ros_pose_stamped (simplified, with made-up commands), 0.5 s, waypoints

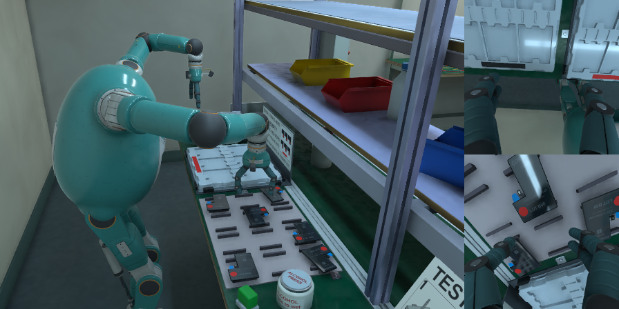R 429 -280 66, 1 0 -100, -92 38 -1, 86, tips 0 -52 146, 12 51 147, -12 51 147. L 322 318 211, 0 1 -100, 0 -100 -1, 126, tips 0 76 146, 12 -74 147, -12 -74 147. Base. Camera 75 -1392 709, 22 89 -40, 97 -23 1
right_pose: {position: {x: 0.4287, y: -0.2804, z: 0.0658}, orientation: {x: -0.555, y: 0.832, z: -0.002, w: 0.002}}
right_gripper: {position: 0.0860}
right_thumb: {thumb_x: 0.0000, thumb_y: -0.0520, thumb_z: 0.1457}
right_index: {index_x: 0.0115, index_y: 0.0509, index_z: 0.1467}
right_middle: {middle_x: -0.0115, middle_y: 0.0512, middle_z: 0.1471}
left_pose: {position: {x: 0.3224, y: 0.3177, z: 0.2106}, orientation: {x: -1.000, y: 0.000, z: 0.000, w: 0.005}}
left_gripper: {position: 0.1261}
left_thumb: {thumb_x: 0.0000, thumb_y: 0.0755, thumb_z: 0.1455}
left_index: {index_x: 0.0115, index_y: -0.0742, index_z: 0.1467}
left_middle: {middle_x: -0.0115, middle_y: -0.0740, middle_z: 0.1468}
base: {forward: 0.0000, left: 0.0000, turn_left: 0.000}

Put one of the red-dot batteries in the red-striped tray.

right_pose: {position: {x: 0.4191, y: -0.3329, z: 0.0567}, orientation: {x: -0.704, y: 0.710, z: -0.002, w: 0.000}}
right_gripper: {position: 0.0866}
right_thumb: {thumb_x: 0.0000, thumb_y: -0.0518, thumb_z: 0.1456}
right_index: {index_x: 0.0115, index_y: 0.0508, index_z: 0.1468}
right_middle: {middle_x: -0.0115, middle_y: 0.0516, middle_z: 0.1471}
left_pose: {position: {x: 0.3226, y: 0.3177, z: 0.2107}, orientation: {x: -1.000, y: 0.000, z: 0.000, w: 0.006}}
left_thumb: {thumb_x: 0.0000, thumb_y: 0.0754, thumb_z: 0.1456}
left_index: {index_x: 0.0115, index_y: -0.0741, index_z: 0.1468}
left_middle: {middle_x: -0.0115, middle_y: -0.0735, middle_z: 0.1466}
base: {forward: 0.0000, left: 0.0001, turn_left: 0.000}
